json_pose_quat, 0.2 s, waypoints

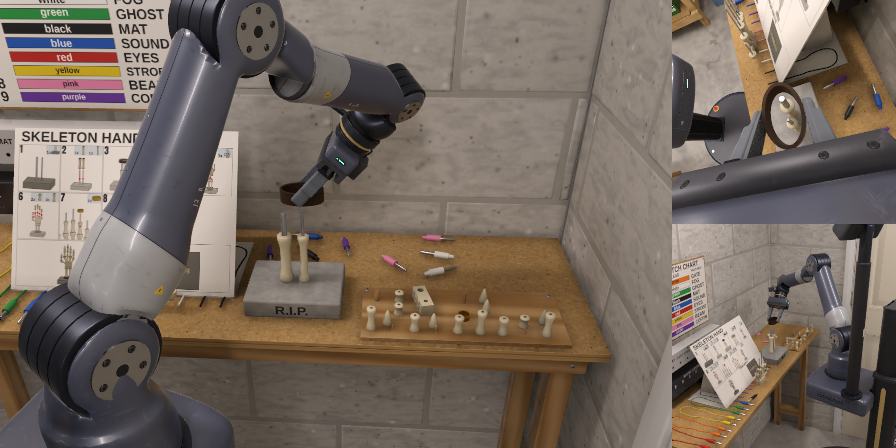R 511 -66 216, -13 64 -76, 98 19 0, 45. Base. Camera -329 -404 674, 82 28 -50, 31 -95 -1
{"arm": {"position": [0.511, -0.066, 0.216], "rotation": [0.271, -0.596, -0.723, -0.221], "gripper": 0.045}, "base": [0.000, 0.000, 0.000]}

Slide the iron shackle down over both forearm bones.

{"arm": {"position": [0.507, -0.049, 0.210], "rotation": [0.286, -0.573, -0.736, -0.219], "gripper": 0.036}}
